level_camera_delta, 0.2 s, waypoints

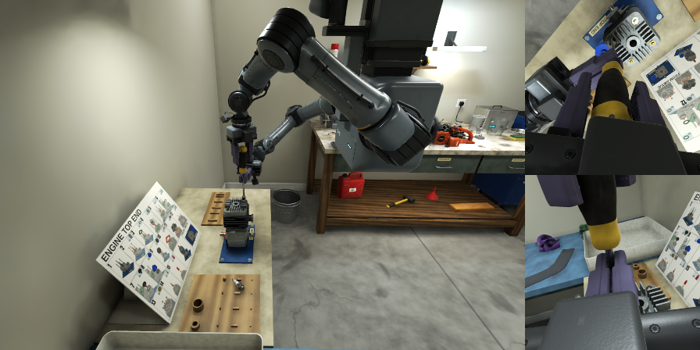R -70 466 864, -19 0 -98, -98 0 19, 6. L -71 384 863, 0 100 0, -82 0 -58, 44. Base. Camera 772, 0 46 89, 100 0 0

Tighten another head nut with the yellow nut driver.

R500500500500500500498 L500500500500445500500 B500500500
